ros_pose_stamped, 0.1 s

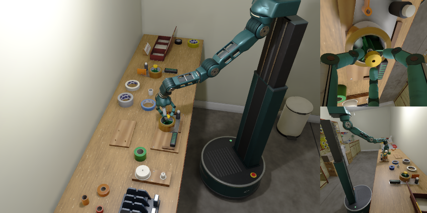R 621 62 104, -17 20 -96, -62 74 26, 41, tips 0 -29 152, 25 14 152, -25 14 152. Base. Camera 1043 1261 1290, -23 -72 -66, -96 29 1
pose: {position: {x: 0.6209, y: 0.0618, z: 0.1039}, orientation: {x: 0.336, y: -0.932, z: -0.124, w: 0.048}}
gripper: {position: 0.0413}
thumb: {thumb_x: 0.0000, thumb_y: -0.0291, thumb_z: 0.1523}
index: {index_x: 0.0250, index_y: 0.0144, index_z: 0.1524}
middle: {middle_x: -0.0250, middle_y: 0.0144, middle_z: 0.1520}
base: {forward: 0.0000, left: 0.0000, turn_left: 0.000}

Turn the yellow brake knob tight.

pose: {position: {x: 0.6209, y: 0.0623, z: 0.1037}, orientation: {x: 0.555, y: -0.821, z: -0.109, w: 0.077}}
gripper: {position: 0.0414}
thumb: {thumb_x: 0.0000, thumb_y: -0.0296, thumb_z: 0.1523}
index: {index_x: 0.0247, index_y: 0.0140, index_z: 0.1524}
middle: {middle_x: -0.0245, middle_y: 0.0143, middle_z: 0.1519}
base: {forward: 0.0001, left: 0.0000, turn_left: 0.000}
